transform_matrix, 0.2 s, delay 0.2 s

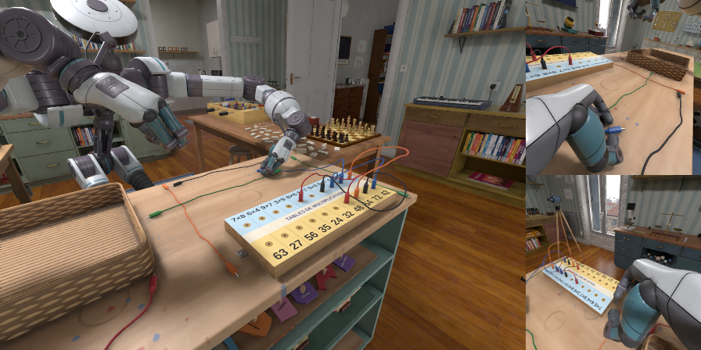R 765 -192 228, 0 48 -88, 100 0 0, 11, tips 24 36 133, 26 81 135, 9 54 93. L 695 221 1, -53 -37 -76, -59 81 2, 11, tips 24 -36 133, 26 -81 135, 8 -54 93. Camera 1193 -467 372, -53 74 -41, 82 58 -2
right matrix: 0.004 1.000 0.000 0.765 0.876 -0.004 0.482 -0.192 0.482 -0.002 -0.876 0.228; gripper: 0.011; thumb: 0.024 0.036 0.133; index: 0.026 0.081 0.135; middle: 0.009 0.054 0.093
left matrix: -0.607 -0.593 -0.529 0.695 -0.463 0.805 -0.371 0.221 0.646 0.019 -0.763 0.001; gripper: 0.011; thumb: 0.024 -0.036 0.133; index: 0.026 -0.081 0.135; middle: 0.008 -0.054 0.093

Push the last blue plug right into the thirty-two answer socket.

right gripper: 0.012
left matrix: -0.608 -0.594 -0.527 0.694 -0.463 0.805 -0.372 0.219 0.645 0.018 -0.764 -0.001; thumb: 0.024 -0.036 0.134; index: 0.025 -0.081 0.136; middle: 0.009 -0.055 0.093
